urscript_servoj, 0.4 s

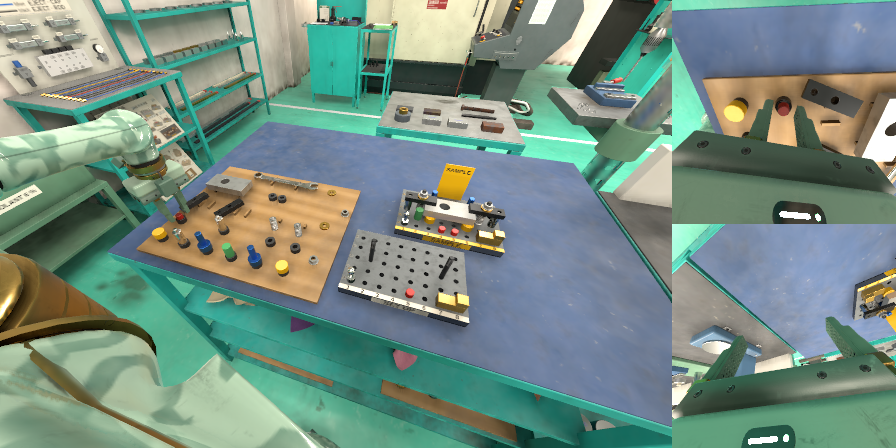R joints 133 63 -116 116 -122 82 -149, 533 -304 1059, 48 0 -87, 0 100 1, 110. L joints 100 100 -101 90 119 -96 -71, 326 634 901, 0 0 -100, 100 0 0, 31. Torso joints 286. Base. Camera 156 44 1323, 59 38 -71, 54 -84 0
servoj([2.3240, 1.0978, -2.0244, 2.0328, -2.1210, 1.4336, -2.5977]) # right
rq_move(0) # right
servoj([1.7484, 1.7518, -1.7551, 1.5714, 2.0710, -1.6748, -1.2389]) # left
rq_move(184) # left
set_torso([0.286])
set_base([0.000, 0.000, 0.0000])

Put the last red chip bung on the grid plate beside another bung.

servoj([1.7413, 1.7502, -1.7669, 1.5710, 2.0610, -1.6480, -1.2486]) # left
